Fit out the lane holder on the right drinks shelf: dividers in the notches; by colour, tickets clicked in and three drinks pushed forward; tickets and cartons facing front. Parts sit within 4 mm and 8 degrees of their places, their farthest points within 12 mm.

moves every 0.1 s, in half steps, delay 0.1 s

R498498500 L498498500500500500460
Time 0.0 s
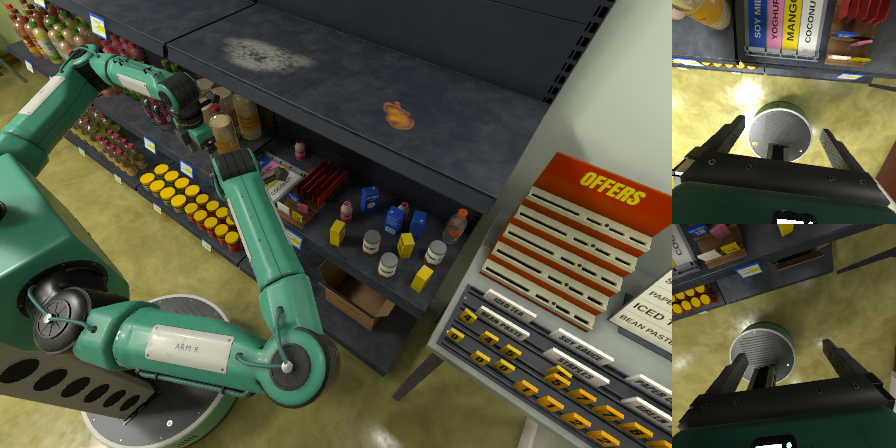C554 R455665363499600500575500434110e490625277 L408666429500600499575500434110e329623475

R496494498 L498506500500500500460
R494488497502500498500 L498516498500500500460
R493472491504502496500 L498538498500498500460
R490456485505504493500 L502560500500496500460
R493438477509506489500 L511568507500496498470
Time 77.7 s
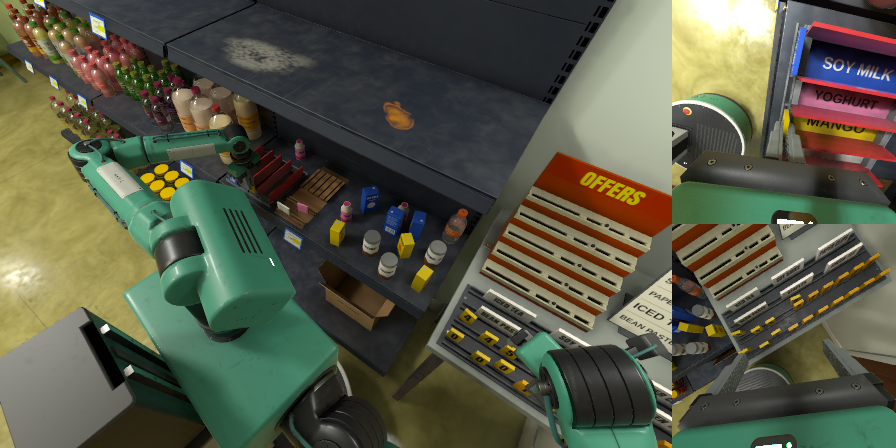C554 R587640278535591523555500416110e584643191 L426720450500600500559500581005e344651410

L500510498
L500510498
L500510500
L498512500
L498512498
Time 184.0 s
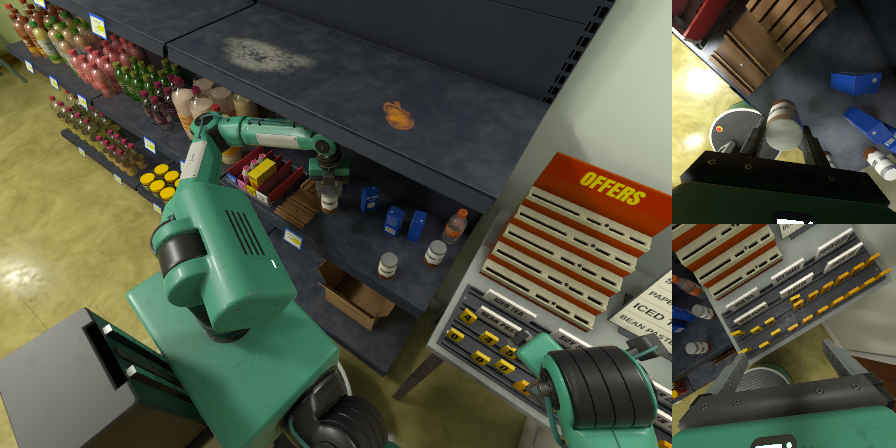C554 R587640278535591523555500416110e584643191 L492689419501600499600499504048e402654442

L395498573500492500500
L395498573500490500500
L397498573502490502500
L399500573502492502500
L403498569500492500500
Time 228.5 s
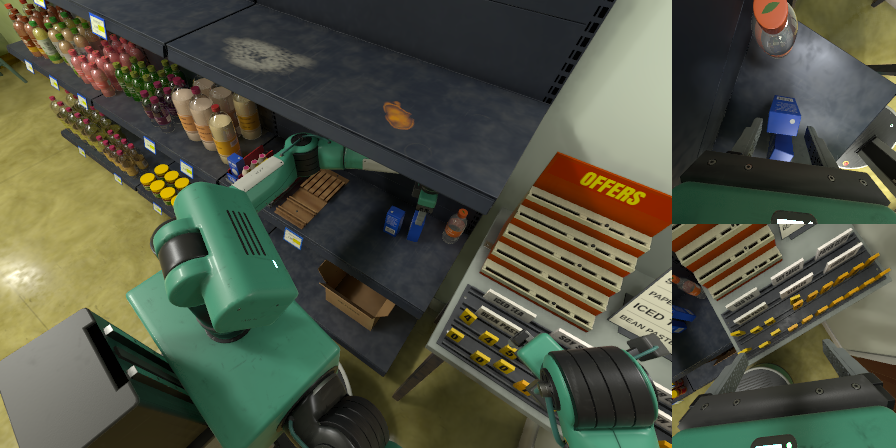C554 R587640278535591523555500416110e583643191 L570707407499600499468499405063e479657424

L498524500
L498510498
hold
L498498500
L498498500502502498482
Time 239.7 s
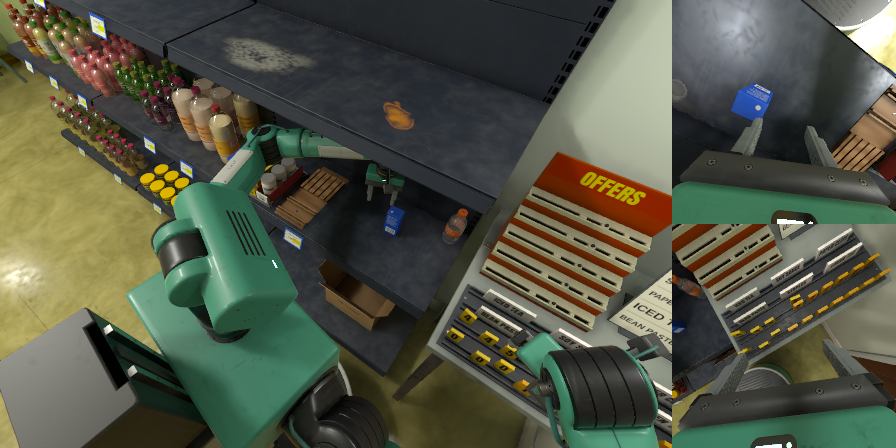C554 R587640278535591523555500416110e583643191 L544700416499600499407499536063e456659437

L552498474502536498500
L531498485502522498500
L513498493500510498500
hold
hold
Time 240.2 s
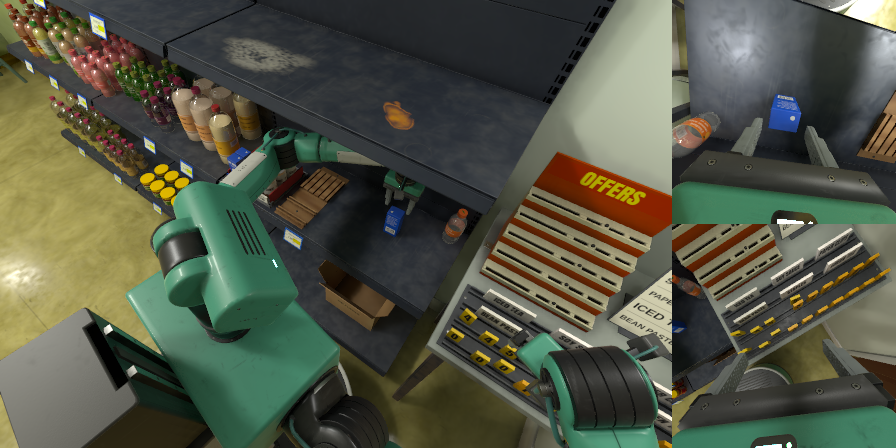C554 R587640278535591523555500416110e583643191 L553700412499600499415500553063e464658433

L498498500
hold
L498502500
L496512500500502500500
L496526500
L498542500
L498544500
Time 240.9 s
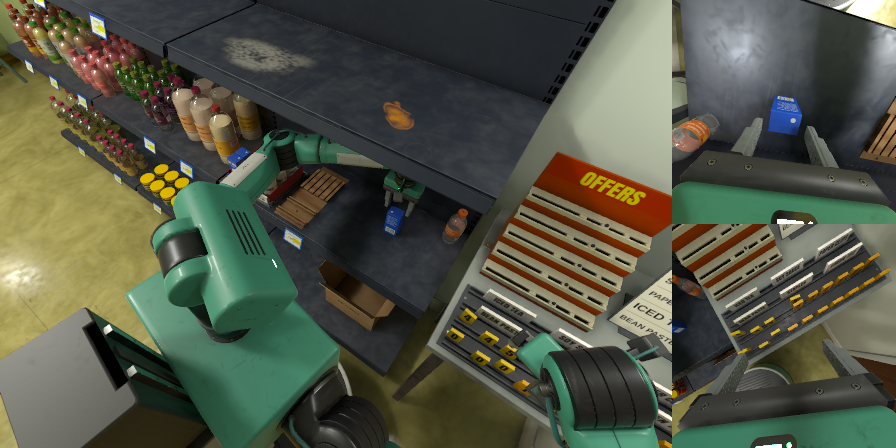C554 R587640278535591523555500416110e583643191 L553704412499600499416500554063e463661433

L498534500
L498516498
L496506498
hold
hold
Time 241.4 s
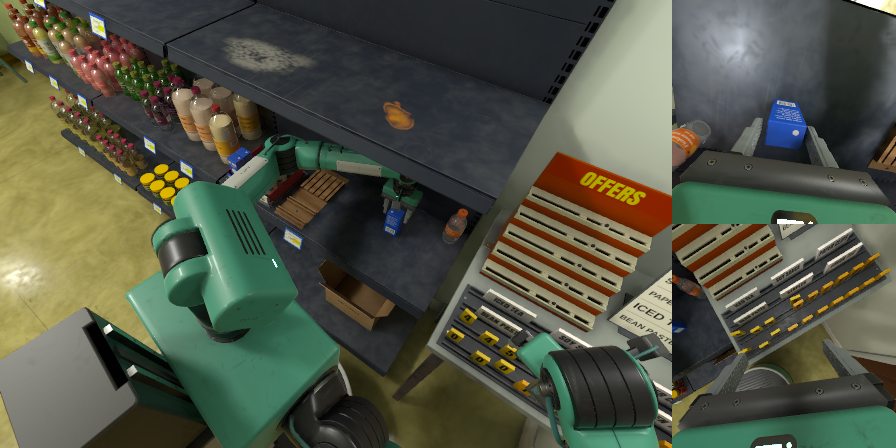C554 R587640278535591523555500416110e583643191 L553711412499600499416500554063e463664433

L498498500500500500482
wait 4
L498498500500500500496
hold
hold
hold
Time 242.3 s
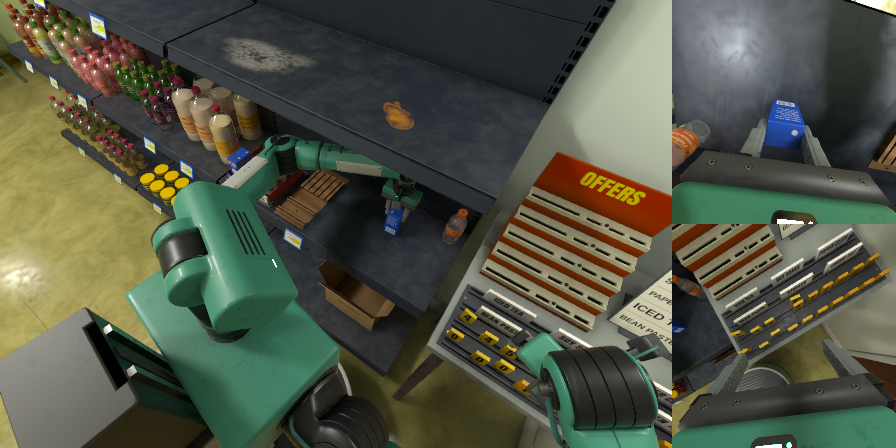C554 R587640278535591523555500416110e583643191 L553711412499600499416500554048e463664433

hold
L496498500
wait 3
L496488500
L496474502
L494448503500498498500
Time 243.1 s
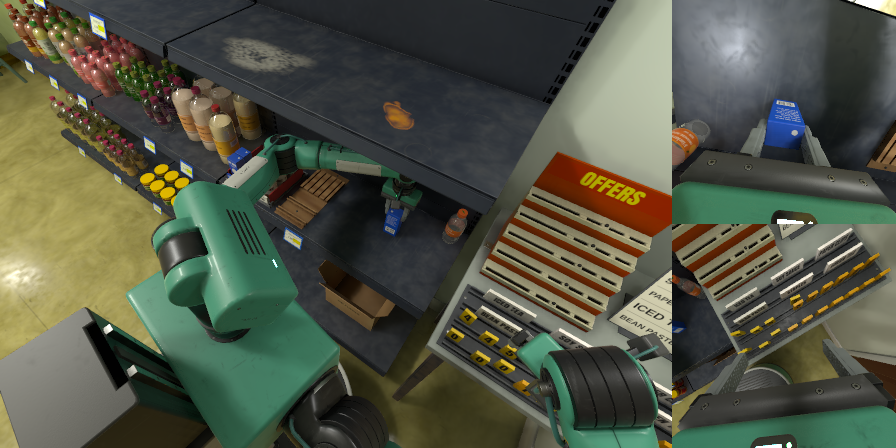C554 R587640278535591523555500416110e583643191 L552707413499600499416500554048e463663433

L487426507500492498500e493462507
L468412520500480500500e479456512
L447408532500466500500e460456520
L423418548500448500500e433444527
Re502502504 L406436562500436500500e409448532
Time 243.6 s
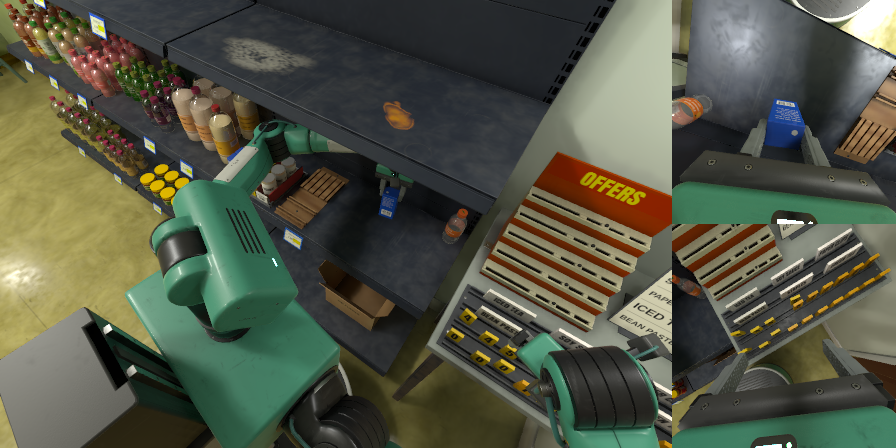C554 R587640278535591523555500416110e584644191 L542688419500600500405500531048e453651438

L397456571500428500500e398468529
L391478576500424500500e392492526
Re500502500 L392496578498424500500e393506519
L394496578500424500500e395504511
L394500578500424502500e400506505
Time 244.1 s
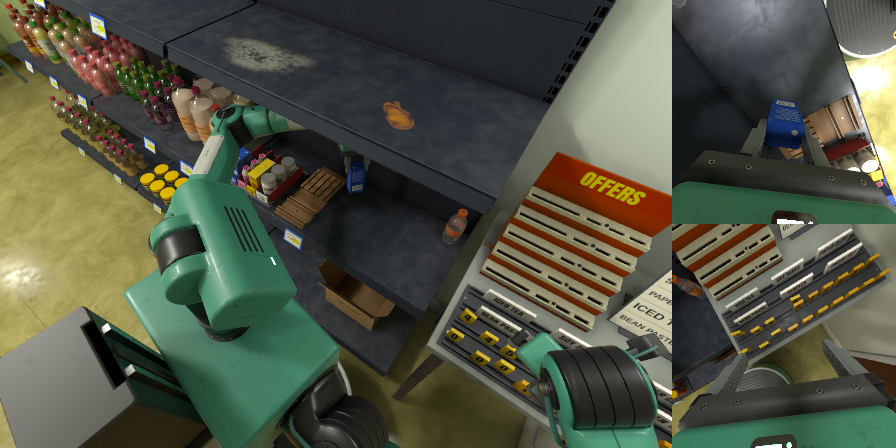C554 R587640278535591523555500416110e583643191 L513682439500600499407500462048e423648444

L393494576500424500500e397504499
L391496576500424500500e405502494
L391498576500424500500e410502489
L393498574500424500500e414502485
L391498572500424500500
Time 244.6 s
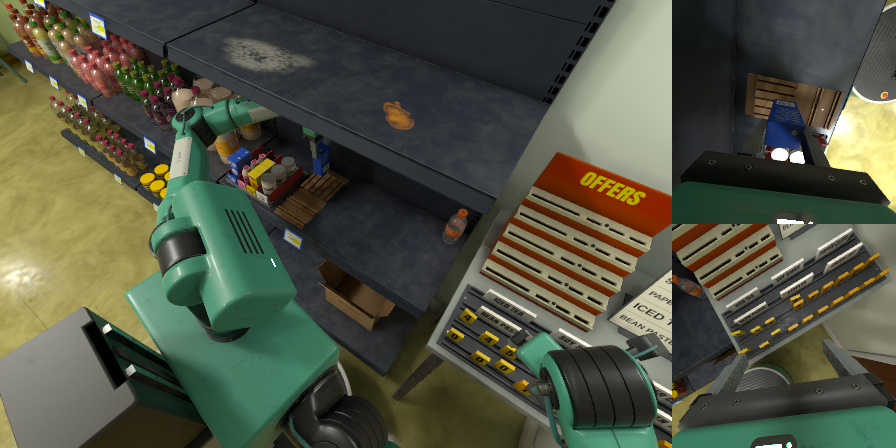C554 R587640278535591523555500416110e583643191 L485682460501600499455500411048e396648441

L391498570500424502500
L391498568500424502500
L388498564500424500500
L386496562500424500500
L386496558500424500500
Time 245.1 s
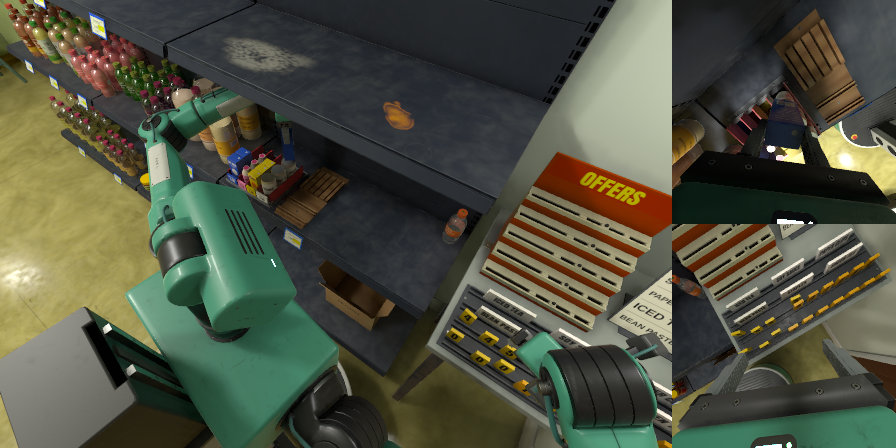C554 R587640278535591523555500416110e584643191 L454682478500600499525499403048e376650434

L385498554500426500500e443498470
L388498548500430500500
L400496539500438502500
L424498526500452502500
L447498516502466500500
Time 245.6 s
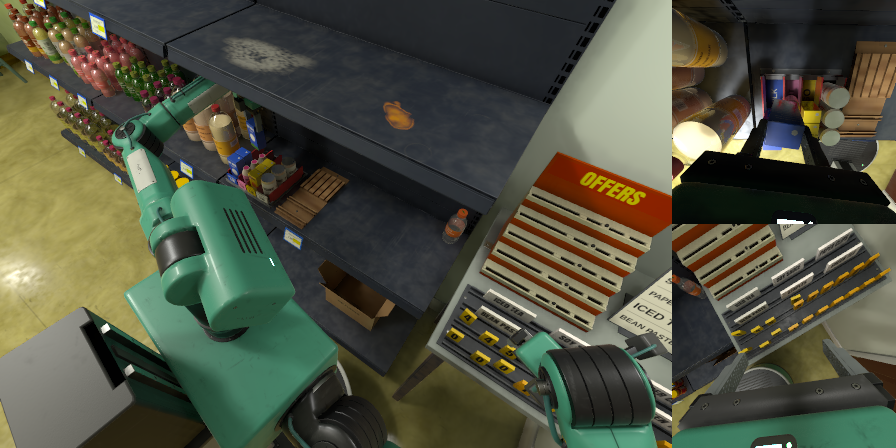C554 R586640278535591523555500416110e583643191 L427682490500600499576499435048e364651427

L473506507502482500500
L488520501
L498538500
L500548498
L500540498500500500500
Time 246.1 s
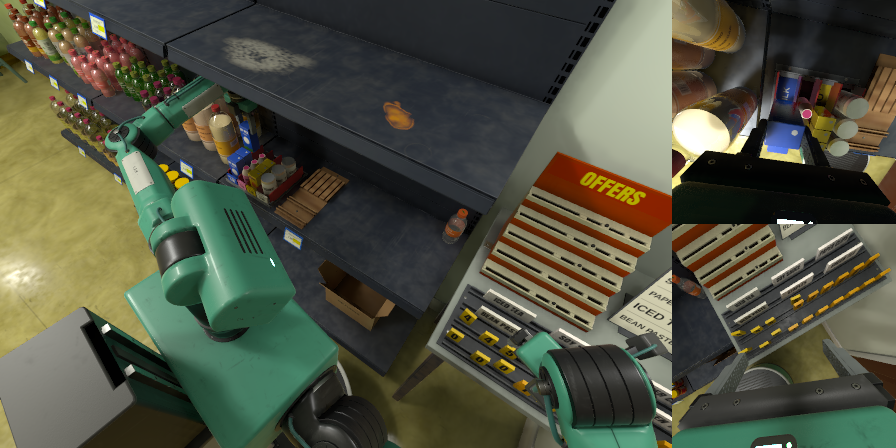C554 R587640278535591523555500416110e583643191 L423692491500600500581499441048e360652425

L500524498
L500510498
hold
hold
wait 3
L502494496
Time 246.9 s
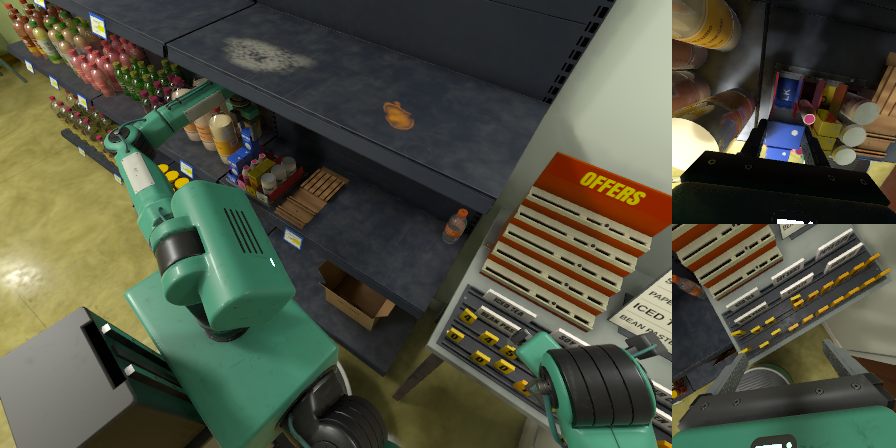C554 R587640278535591523555500416110e583643191 L423694491500600500581499441048e360652425

hold
hold
hold
L499504494
L497514492498500500500
L495518492
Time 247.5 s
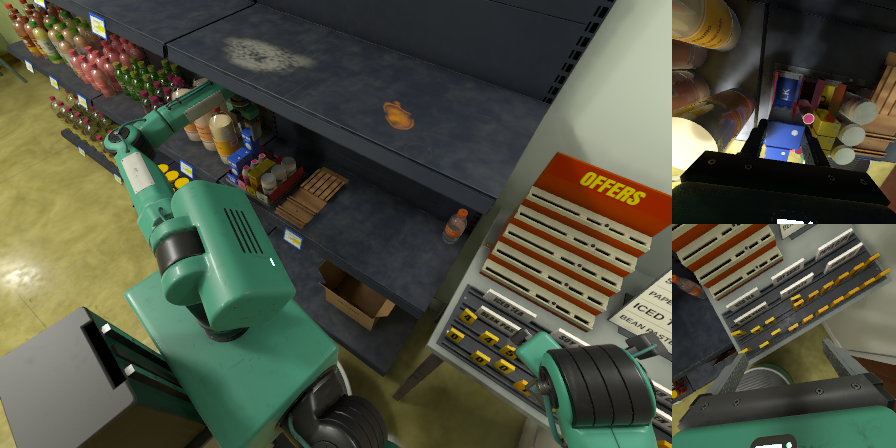C554 R587640278535591523555500416110e583643191 L423696490500600499581499441048e360652424

L497522494
L497534494
L495544492
L495544492
L495536494
